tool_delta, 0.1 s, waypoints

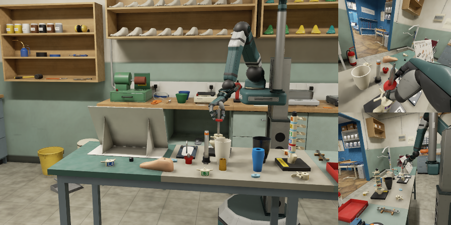R 268 349 1716, 11 85 -52, -96 -5 -29, 20, tips 15 22 124, 15 70 126, 7 43 70. Base. Camera 546, 0 18 98, 100 0 0

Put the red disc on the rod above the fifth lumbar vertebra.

R467497553500500502497t500502500i500496499m500501498 B500500500
